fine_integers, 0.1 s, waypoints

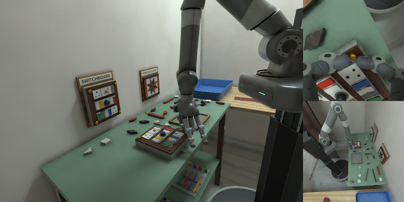R 384 -92 870, 1 0 -100, -27 96 0, 8, tips 0 -18 157, 30 119 162, 0 14 156, -30 117 164. Base. Camera 532 602 1291, 2 -94 -33, -100 0 -8
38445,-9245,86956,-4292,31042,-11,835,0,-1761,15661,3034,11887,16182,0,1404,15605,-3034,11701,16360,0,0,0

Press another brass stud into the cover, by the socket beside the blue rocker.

38445,-9245,86356,-4287,31095,-32,0,0,-1616,15640,3034,11570,16438,0,1161,15731,-3034,11690,16326,7,0,1
